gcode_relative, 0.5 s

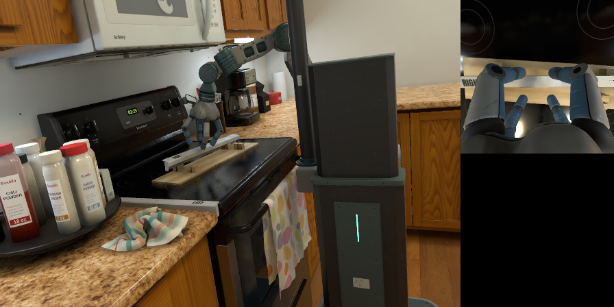R -40 575 1017, 0 32 -95, 63 -74 -24, 66, tips 0 -43 158, 42 0 158, 0 43 158, -43 0 158. Base. Camera -1229 -151 1297, 86 44 -24, 42 -90 -14

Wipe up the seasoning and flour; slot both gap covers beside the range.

G91 G1 X-2.0 Y6.3 Z-21.6 A-0.5 B0.9 C0.0 S66.6
